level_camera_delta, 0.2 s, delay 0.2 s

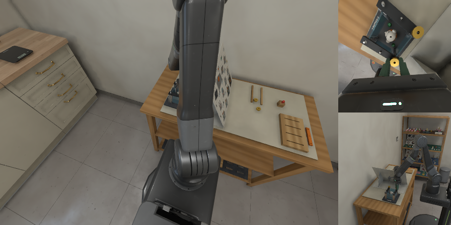R 95 603 534, 0 100 0, 95 0 31, 23. Base. Camera 728, 0 82 57, 100 0 0

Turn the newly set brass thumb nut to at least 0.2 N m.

R500500500500581500477 B500500500
